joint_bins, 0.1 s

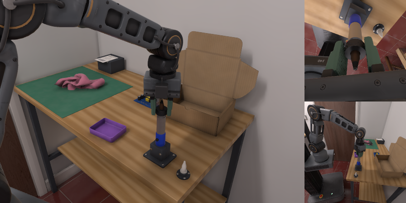R joints 28 17 98 0 64 136, 456 -210 177, 0 0 -100, 28 -96 0, 32. Torso joints 424. Camera -78 -387 510, 82 31 -48, 36 -93 1

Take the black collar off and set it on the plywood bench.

128 128 128 128 128 117 0 128
